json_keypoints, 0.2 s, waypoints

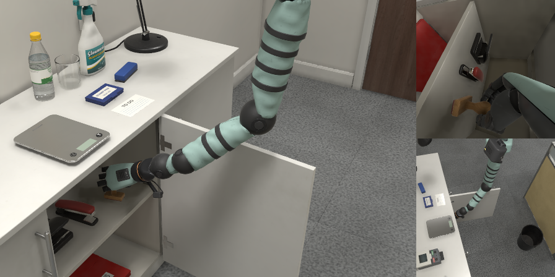R 308 -391 503, -17 -77 -61, 98 -22 0, 24, tips 15 26 125, 22 65 125, 5 66 125, -12 60 122, -31 61 109. Base. Camera 939 874 1575, -53 -66 -54, -79 61 2
{"arm": {"points": [328.7, -298.8, 576.9, 286.6, -386.6, 503.4, 329.6, -396.3, 503.5], "thumb": [14.8, 26.4, 124.6], "index": [22.1, 64.8, 125.1], "middle": [5.0, 66.2, 125.3], "ring": [-12.0, 60.4, 121.5], "little": [-31.0, 60.8, 109.1]}, "base": [0.0, 0.0, 0.000]}

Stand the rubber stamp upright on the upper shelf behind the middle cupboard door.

{"arm": {"points": [320.9, -319.5, 558.1, 284.7, -408.1, 484.3, 313.1, -414.8, 484.2], "thumb": [16.4, 37.2, 122.4], "index": [21.1, 56.9, 122.8], "middle": [5.0, 63.6, 124.5], "ring": [-12.4, 60.3, 121.5], "little": [-30.8, 60.8, 109.1]}}
